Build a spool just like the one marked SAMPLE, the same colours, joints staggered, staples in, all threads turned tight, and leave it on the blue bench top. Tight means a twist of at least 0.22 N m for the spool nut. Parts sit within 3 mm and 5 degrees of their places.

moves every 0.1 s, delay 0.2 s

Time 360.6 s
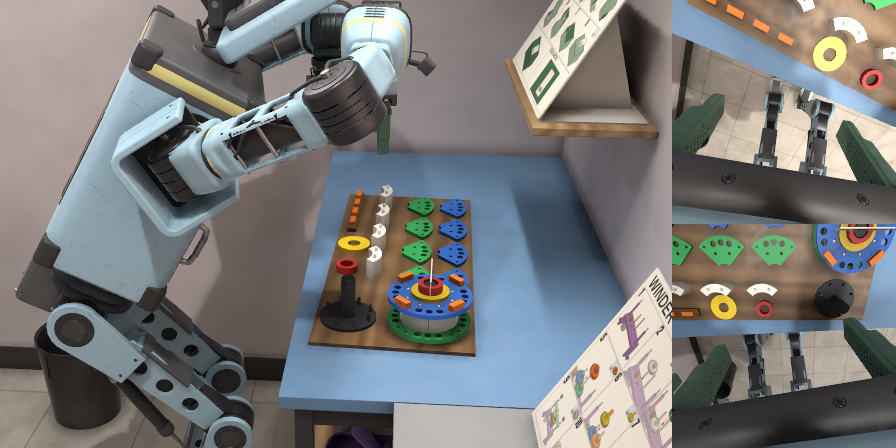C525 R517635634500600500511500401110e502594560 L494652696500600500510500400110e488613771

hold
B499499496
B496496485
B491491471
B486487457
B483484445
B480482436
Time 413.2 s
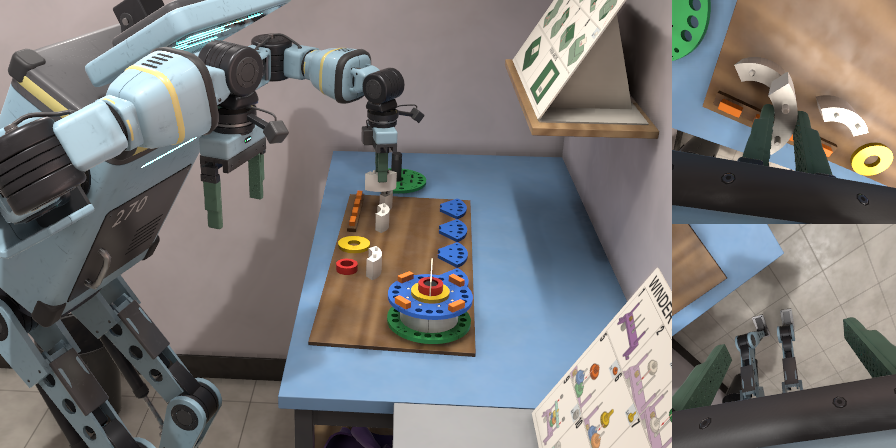C525 R461635557500600500459500409110e407597504 L525688726501600499499499400020e458629766

L501501549501539500500
L501503548500538500500
L501511545500537500500
L501518539501532500500
L501517525501521500500
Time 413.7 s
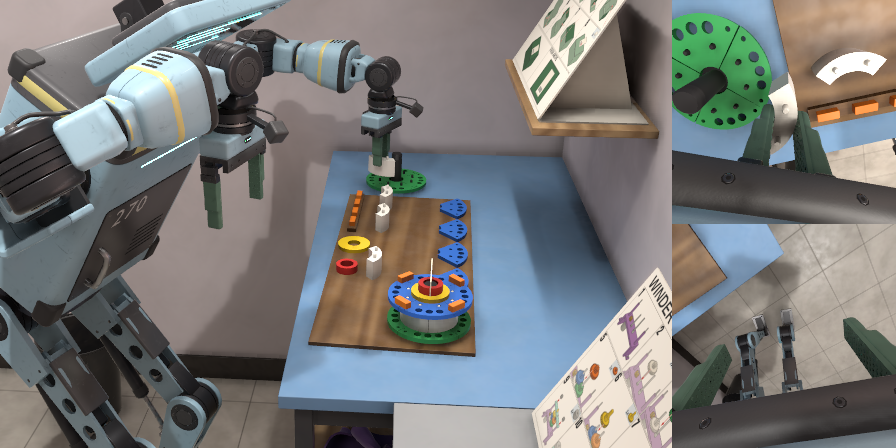C525 R461635557500600500459500409110e407597504 L526690752501600498433499426020e450627768

L501513513500511500500
hold
L500502500
hold
hold
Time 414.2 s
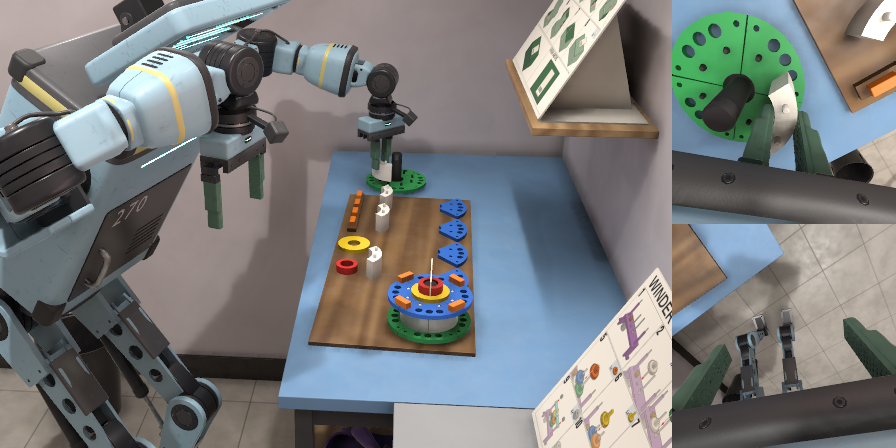C525 R461635557500600500459500409110e407597504 L527696759501600499419500441020e451627768

L503501502500501499500
L505502504
L505504504
L504505503
L502505501
L500504500
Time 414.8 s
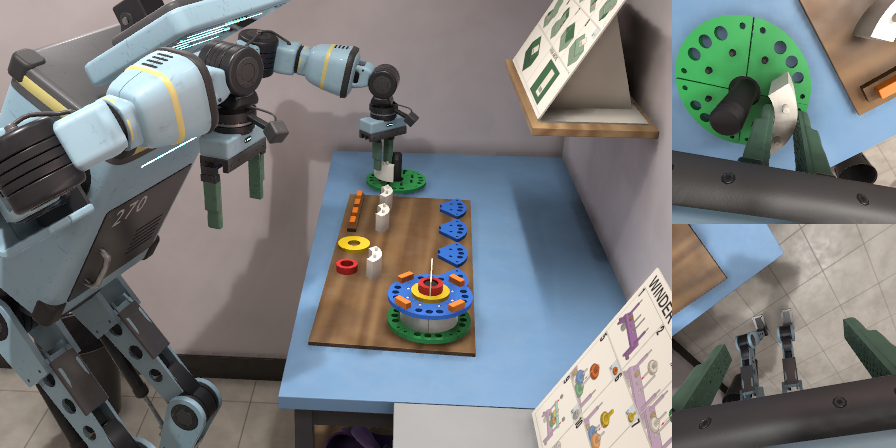C525 R461635557500600500459500409110e407597504 L529697761501600498419500442020e452627768

L500504500
L500504501
L500504500
hold
hold
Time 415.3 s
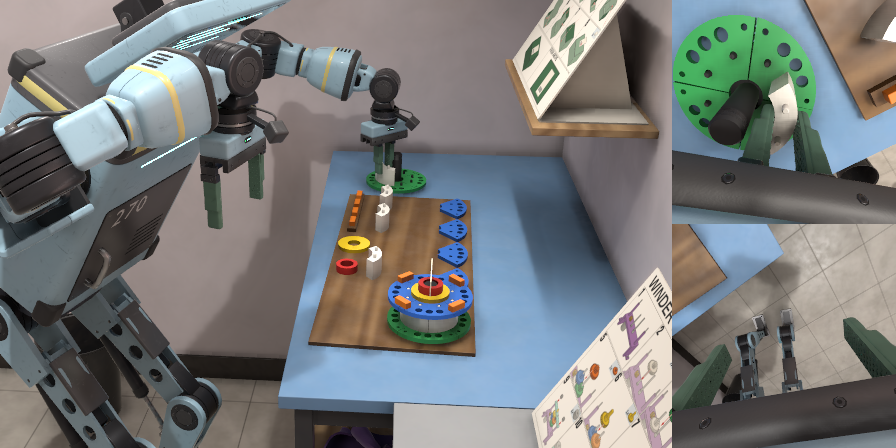C525 R461635557500600500459500409110e407597504 L529700761502600499419500441020e453627768

hold
L500501500500500500510
L500501500500500500504
L500500500
hold
L500497500
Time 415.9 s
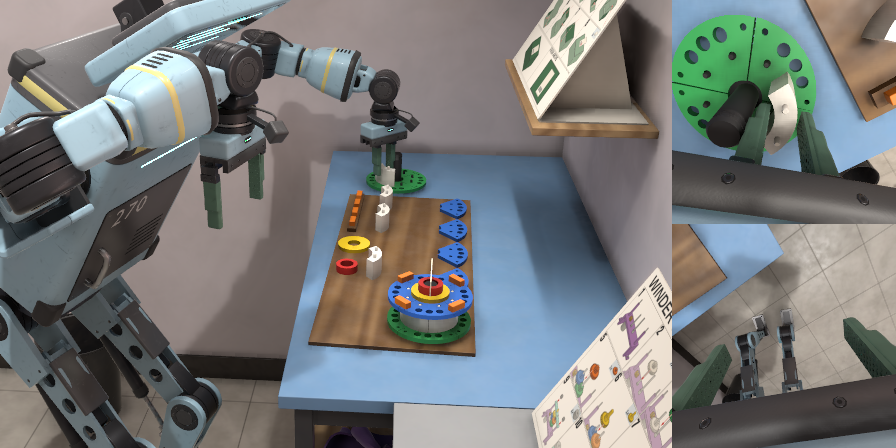C525 R461635557500600500459500409110e407597504 L529700761502600499419501441024e453627768

L500492500
L500481500e497501501
L500469500e494503502
L500468498500501500500e496500501
L500479493
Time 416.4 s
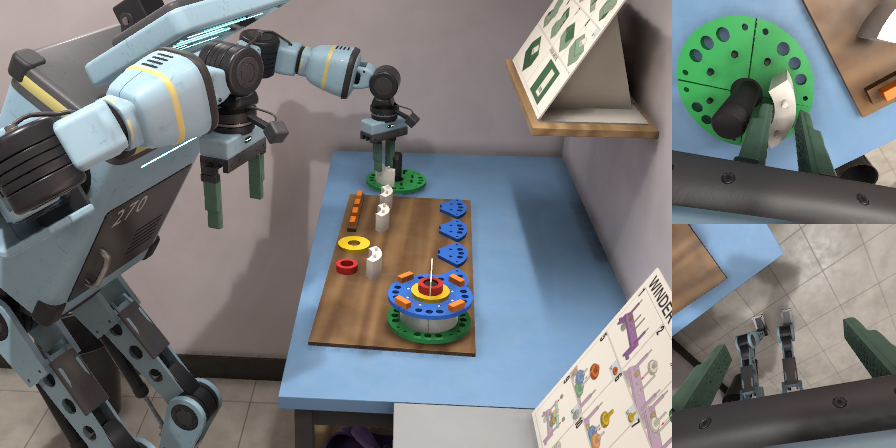C525 R461635557500600500459500409110e407597504 L529694761502600499419501442024e451628768

L498490481500503501509
L498495465500507500500
L497500450501510500500
L496501439501511500500
L495501434500512501500
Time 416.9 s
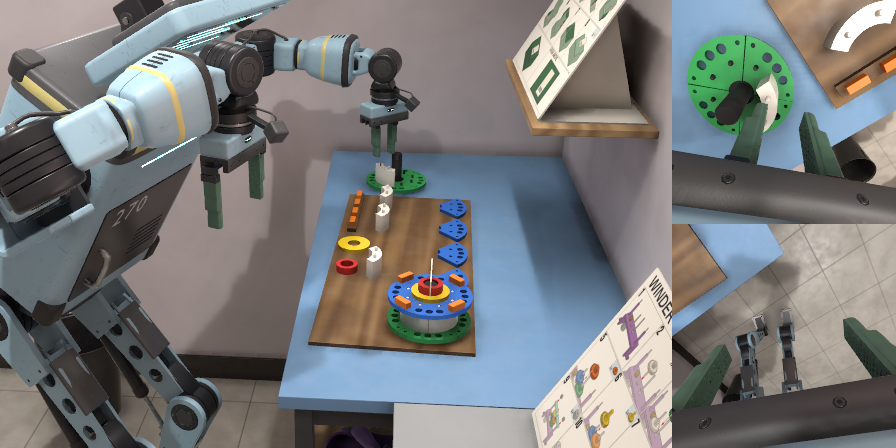C525 R461635557500600500459500409110e407597504 L528685750502600499415501448033e452627768

L495500433499513501500
L495500433500513501500
L495500432500513500500
L495501431500513500500
L495501433500513501500
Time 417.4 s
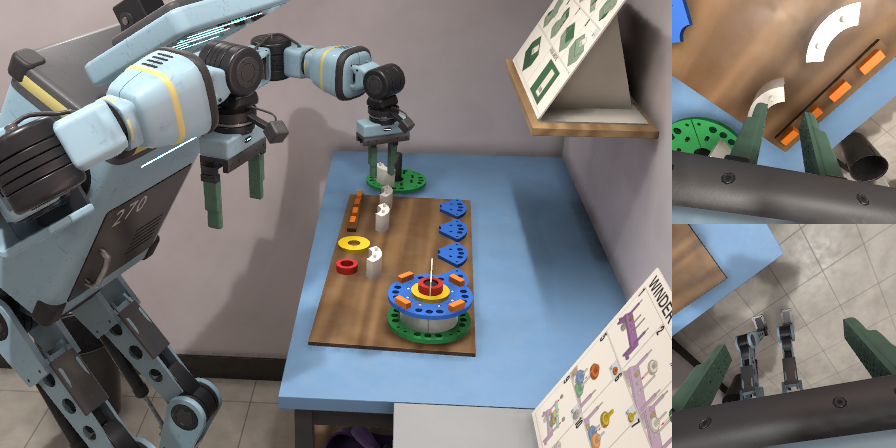C525 R461635557500600500459500409110e407597504 L525686714501600500405501470033e467630762

L496500433500513501500e544509470
L495500433499512500500e543506465
L495500432499512500500e543506459
L494501433500513501500
L495505437500512500500
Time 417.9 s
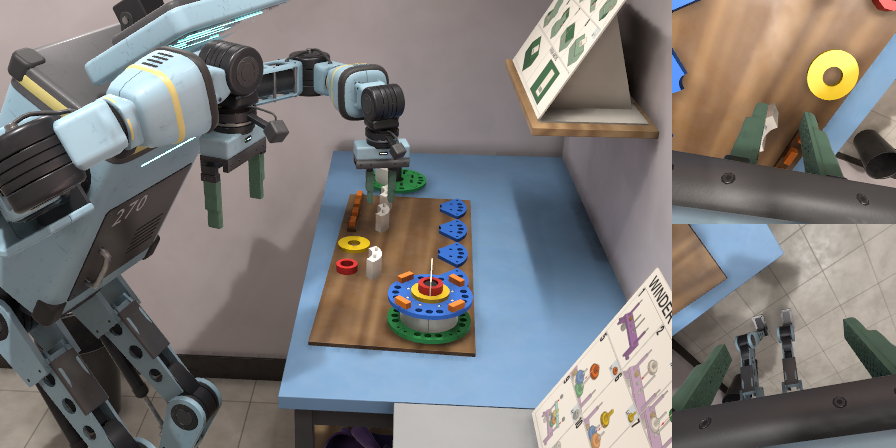C525 R461635557500600500459500409110e407597504 L521686677501600500400501493033e490636744

L496515444500510500500
L497520458500508500500
L498517477500505500500
L499511491499502500500
L500505498
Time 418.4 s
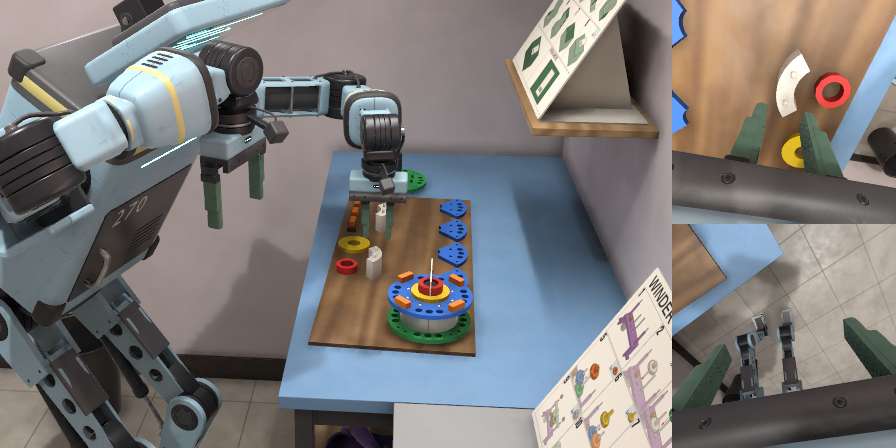C525 R461635556500600500459500409110e407597504 L518692648500600501401500513033e504641723

hold
hold
L500504499
L500509498
L500512498
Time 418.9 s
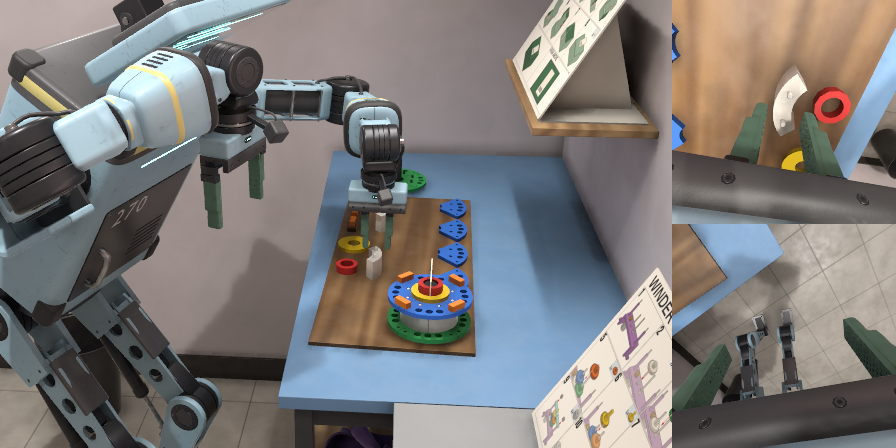C525 R461635557500600500459500409110e407597504 L518694646500600500401500513033e504642723

L500512499
L500511500
L500509500
L500506500
L500503501500500500479
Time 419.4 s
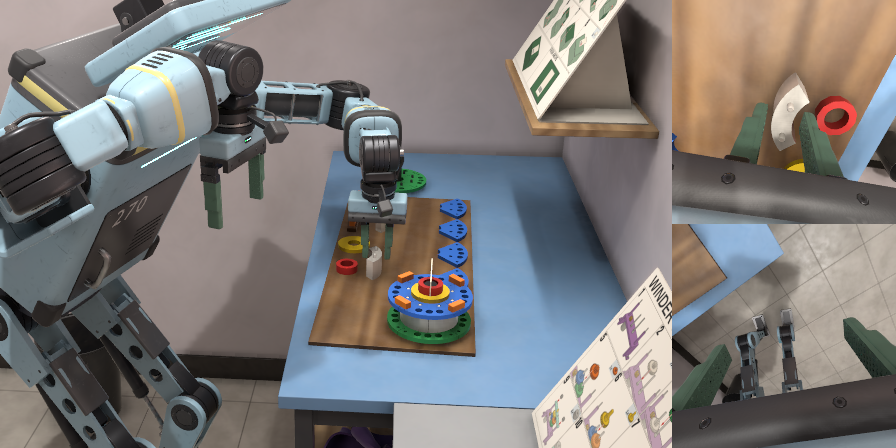C525 R461635557500600500459500409110e407597504 L518700646500600500401500513033e504645722

hold
L500500500
hold
L500499500
L500494500e501494500
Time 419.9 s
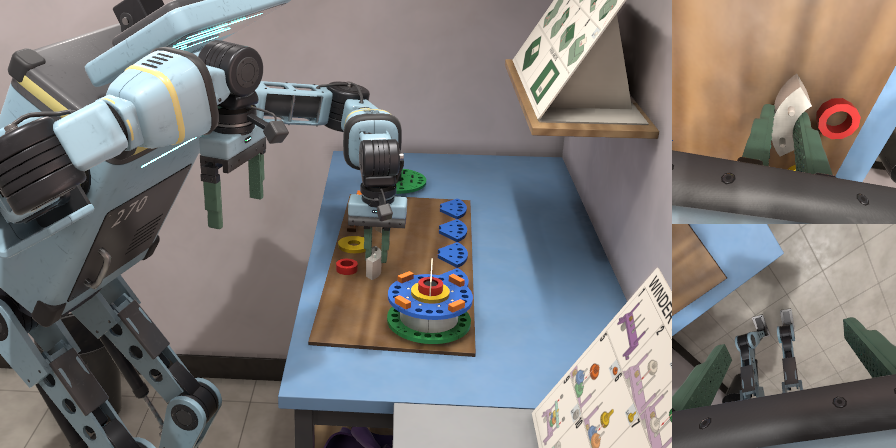C525 R461635557500600500459500409110e407597504 L518701646500600500401500513020e504645722

L501487503500498500500
L502473513500493500500
L502462526500487500500
L503460543500478500500
L503466558500471500500
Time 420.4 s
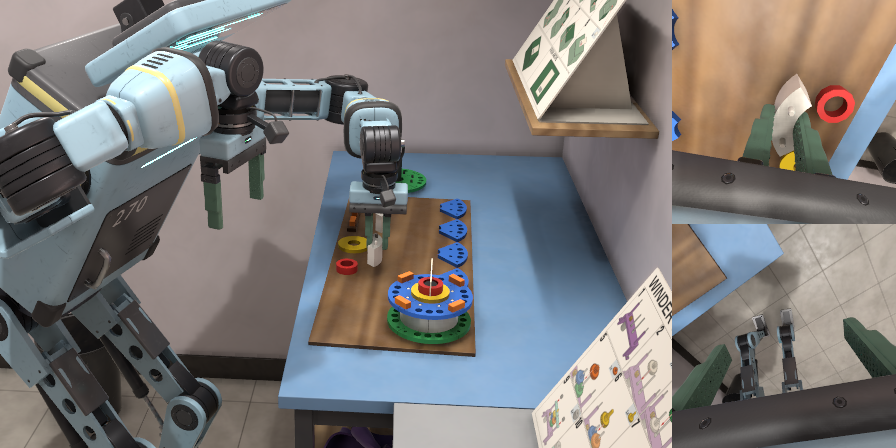C525 R461635556500600500459500409110e407597504 L519690652500600500400500502020e502640727

L504478566500467500500
L505491569500465500500
L505498568500466500500
L505499568500466500500
L505500568500465500500
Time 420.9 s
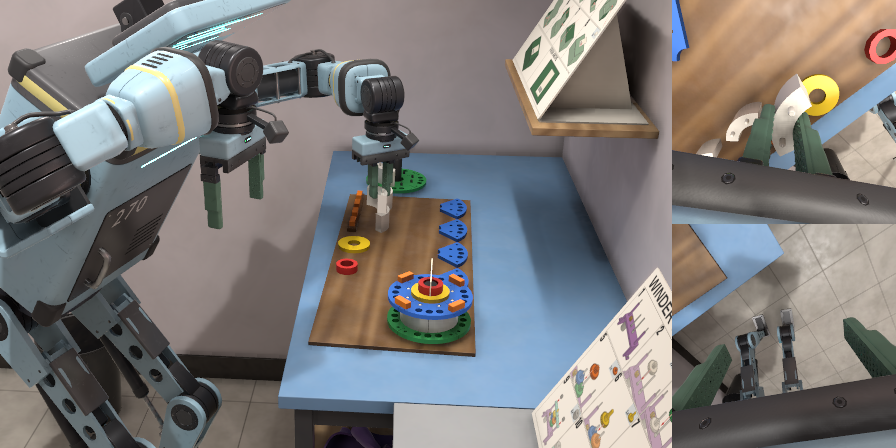C525 R461635557500600500459500409110e407597504 L522680687501600499417500444020e481634753

L504500569501465500500
L504500569501466500500
L505500568500466500500e466495516
L505499568500465500500
L505499569500465499500
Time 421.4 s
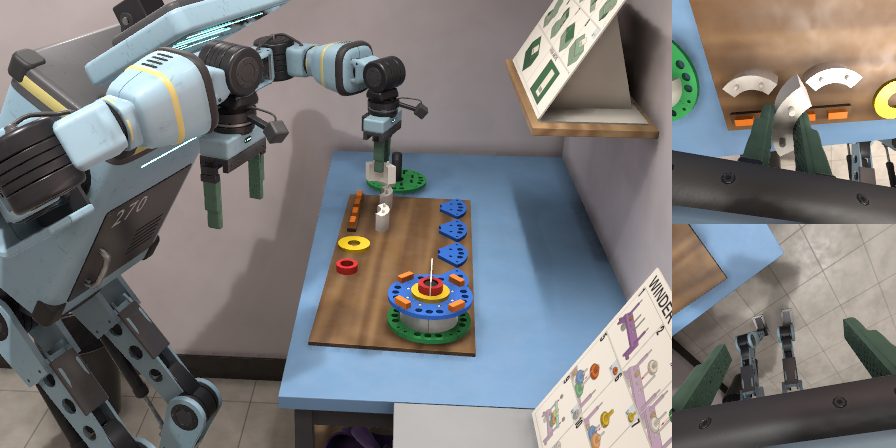C525 R461635557500600500459500409110e407597504 L525680724500600499469499405020e459629766

L504500569501465500500
L504500569501466500500
L504500566501467500500e493502502
L505501562500469499500
L504507549500475500500
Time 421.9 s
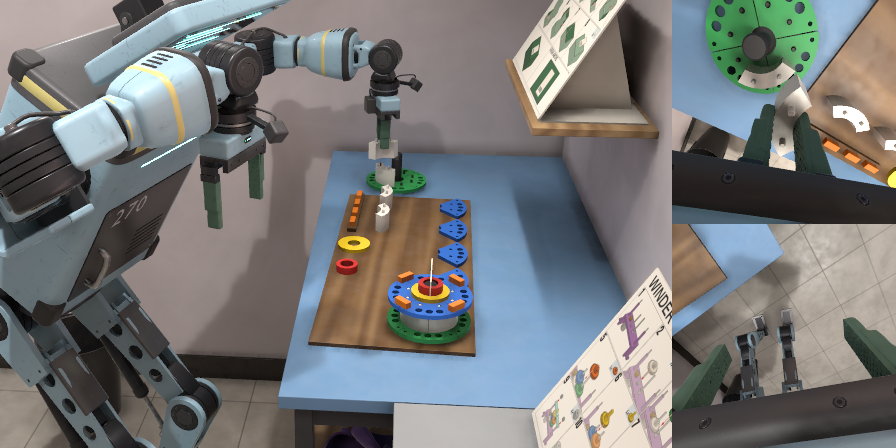C525 R461635557500600500459500409110e407596504 L528680762501600499534499406020e450627769

L503515532501483500500
L502527517501491500500
L501535506
L500529501501500500500
L500518500
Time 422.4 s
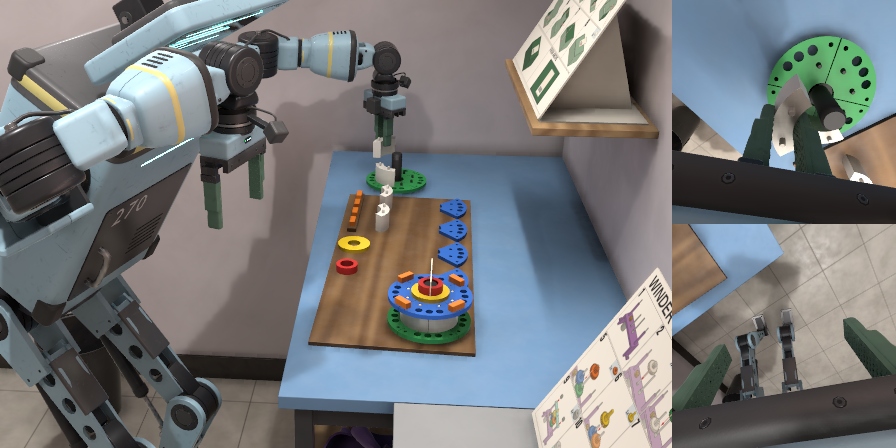C525 R461635557500600500459500409110e407596504 L530691778501600498559498419020e453628768

L500508499
hold
hold
hold
L503501497
L505502494
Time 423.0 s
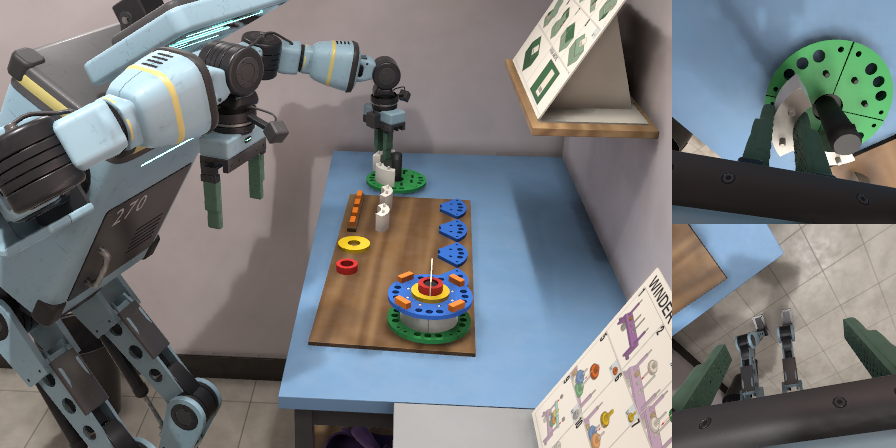C525 R461635557500600500459500409110e407596504 L530696778501600499559499419020e453628768

L505504494
L503504496499500500500
L502504498
L501505500
L500505500
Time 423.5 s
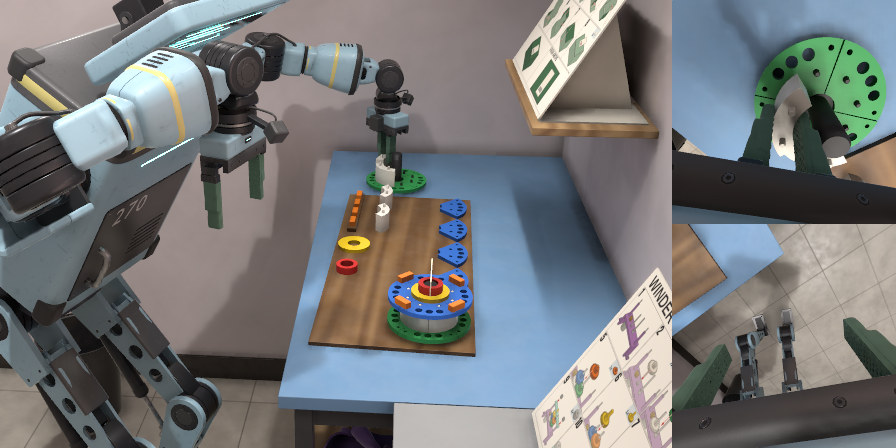C525 R461635557500600500459500409110e407596504 L532698775501600498559498419020e456629767

L500504500
L500503500
hold
hold
L500501500500500500510
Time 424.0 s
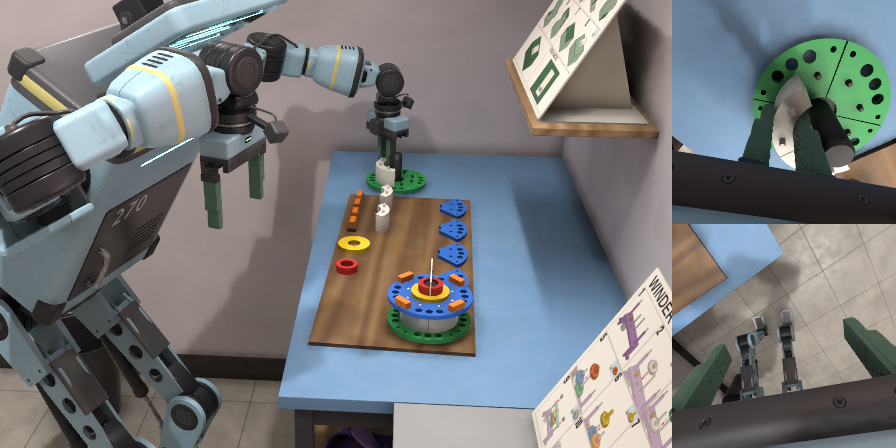C525 R461635557500600500459500409110e407596504 L532700776501600498559498419020e456629767

L500500500500500500504
hold
hold
L500499500
L500494500
L500487500
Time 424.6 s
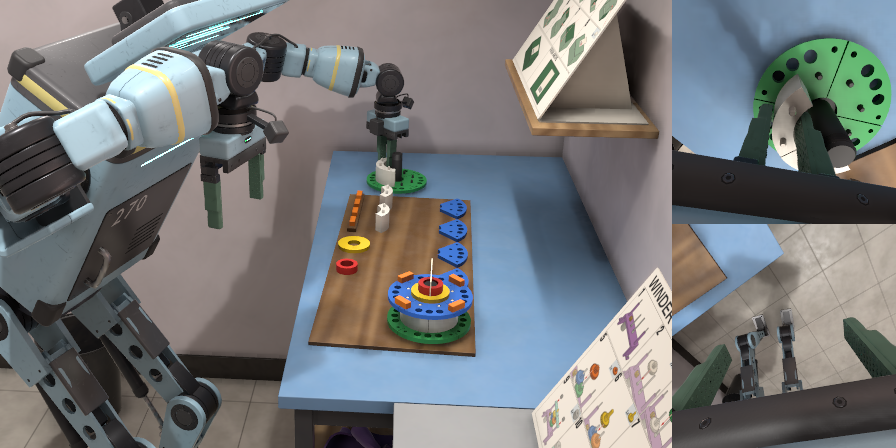C525 R461635557500600500459500409110e407596504 L532700775501600498559498419024e456629767

L500477499
L500470499
L500477499
L500489498500499500500
L500496488500494500500
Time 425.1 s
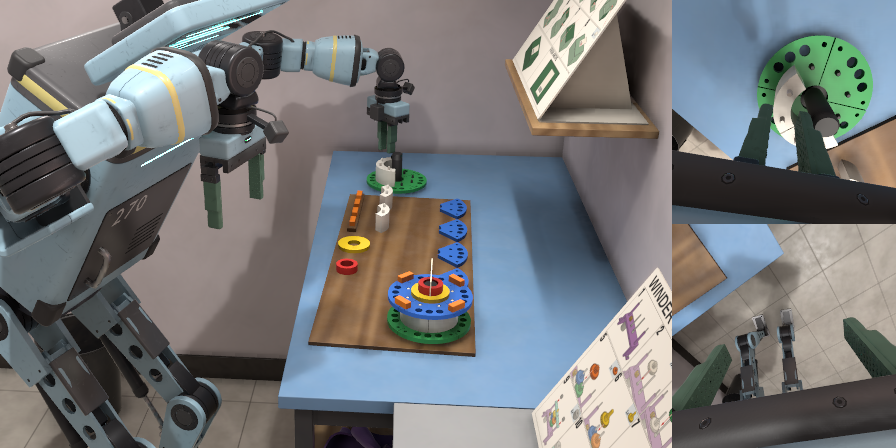C525 R461635557500600500459500409110e407596504 L532689775501600498559498419024e454628767

L499499475500487500509e498502501
L499500458501479501500e497504501
L499500444501473501500
L499500436501469500500
L498503436500468500500
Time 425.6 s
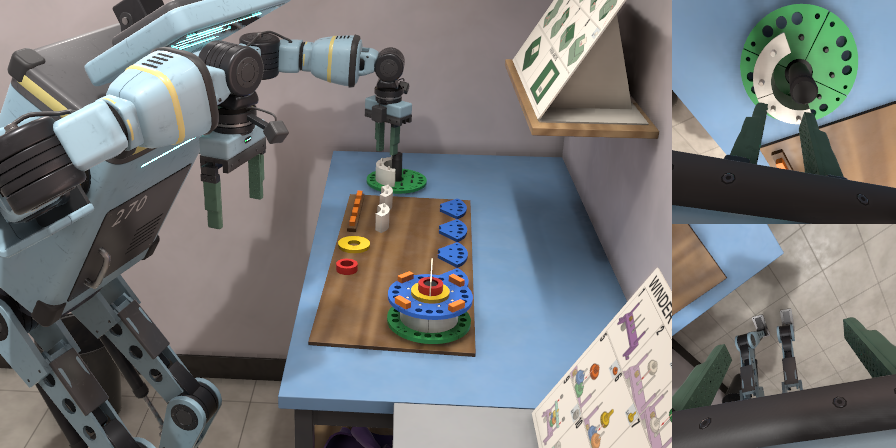C525 R461634557500600500459500409110e407596504 L531687758501600500580499440033e454628768

L498507442500471500500
L498512451500476500500
L499514468500484500500
L500512484500491500500
L500508494
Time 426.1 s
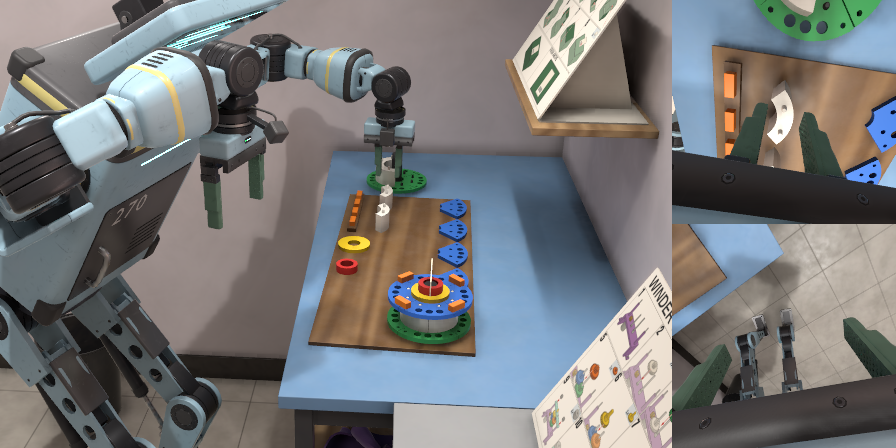C525 R461635557500600500459500409110e407596504 L530691731500600500598500482033e460629766

hold
hold
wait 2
L501504499
L501509497
L501513497
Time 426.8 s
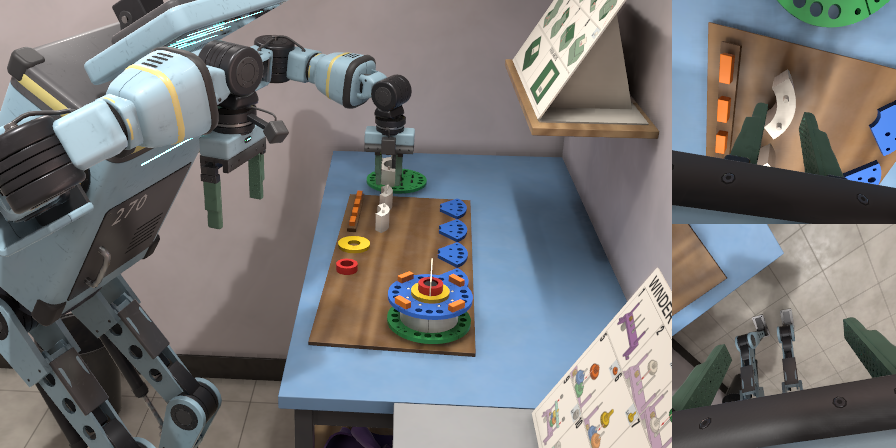C525 R461635557500600500459500409110e407596504 L530694728500600500599500487033e462630765

L500513498
L500511499
L500509500
L500506500
L500503500499500500479
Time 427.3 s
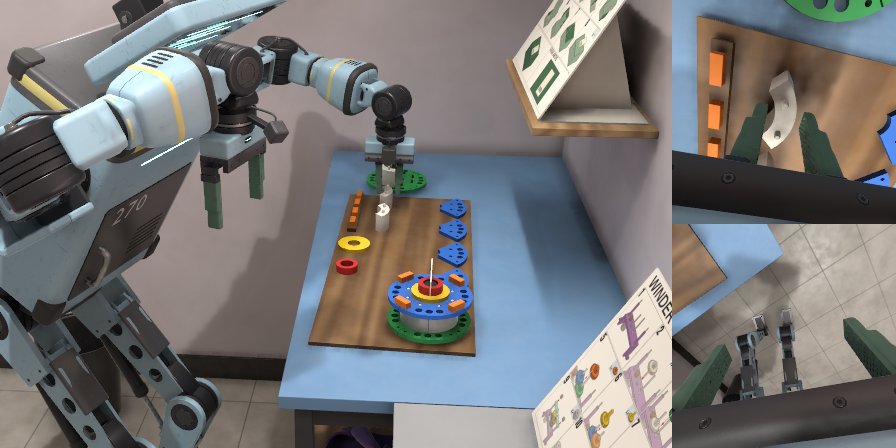C525 R461635557500600500459500409110e407596504 L530700727500600500599500487033e463630764

hold
hold
hold
L500499500
L500494500
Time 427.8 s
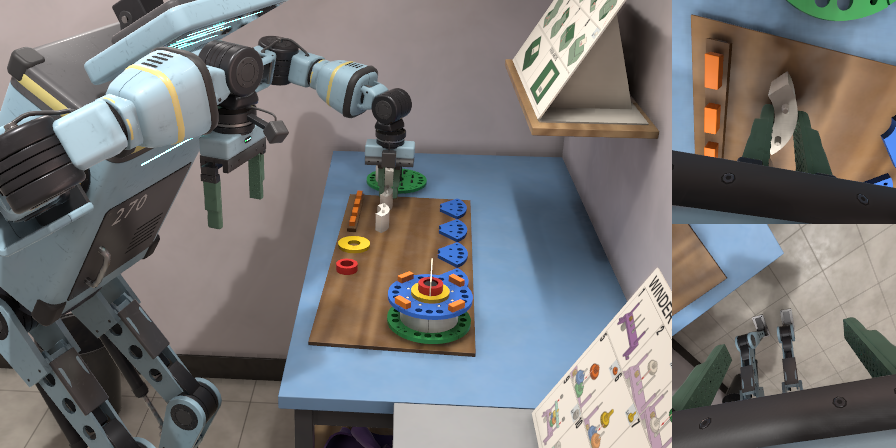C525 R461635557500600500459500409110e407596504 L530701727500600499599500487020e463630764

L501487503500498500500
L505474512500494500500
L510463525500489500500
L516459543500481500500
L521464557500474500500e501501500
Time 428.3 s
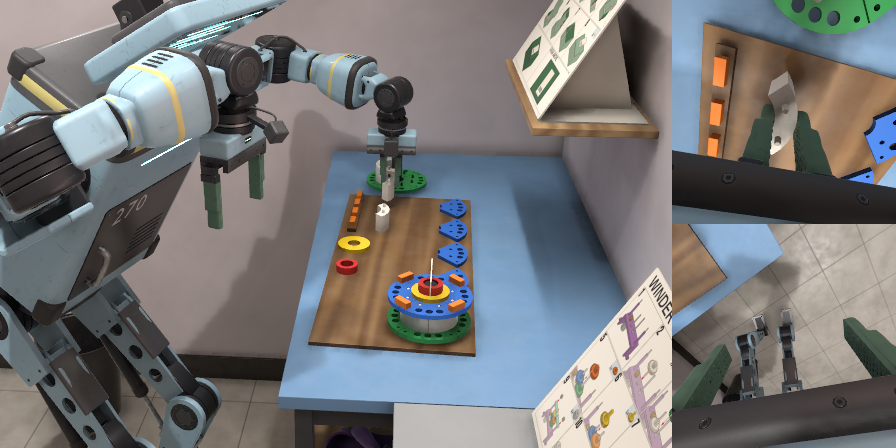C525 R461635557500600500459500409110e407596504 L532690733500600499600500496020e462629765

L524477564500471499500e508504497
L524491564500470499500
L522497559501473500500
L519501550501478500500
L513508533501485499500
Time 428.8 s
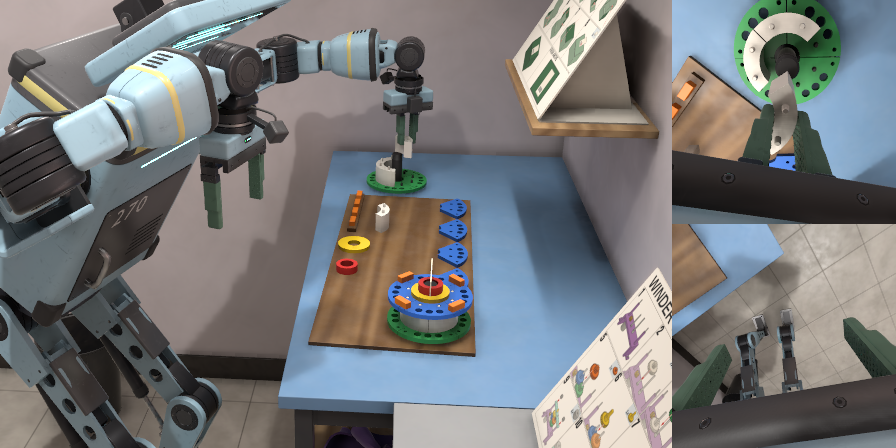C525 R461635557500600500459500409110e407597504 L545679765501600498589500546020e467630762

L506516517501492499500
L502528507
L501536502
L500530500501500500500
L500518500
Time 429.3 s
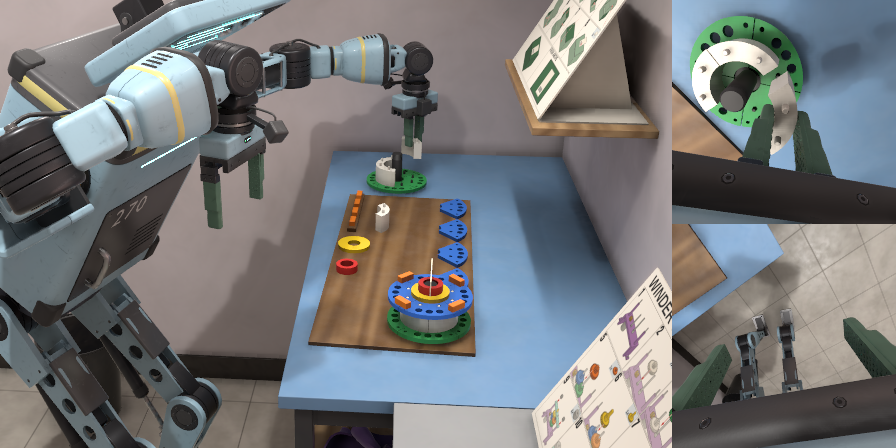C525 R461635557500600500459500409110e407597504 L548691775501600498581500559020e472633759

L500508500
hold
hold
L497501497500501500500
L495502495500502501500
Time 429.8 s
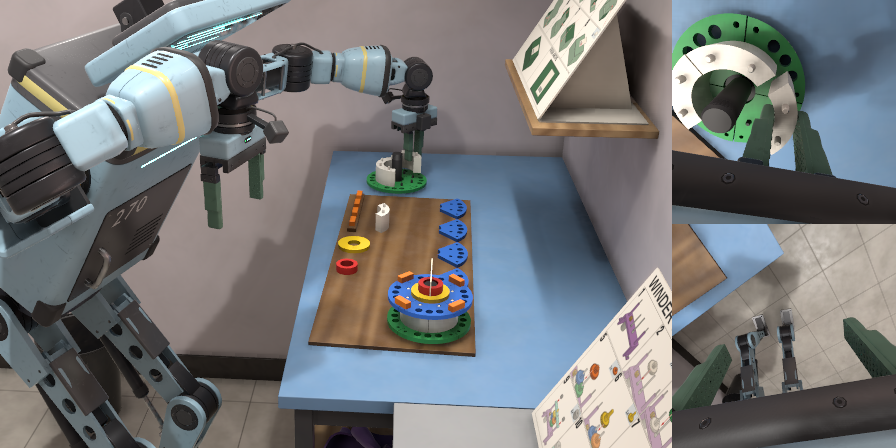C525 R461635557500600500459500409110e407597504 L549696775501600499581499559020e472633759

L495504495
L497505496
L499505499
L500505500
L500505500500501500500
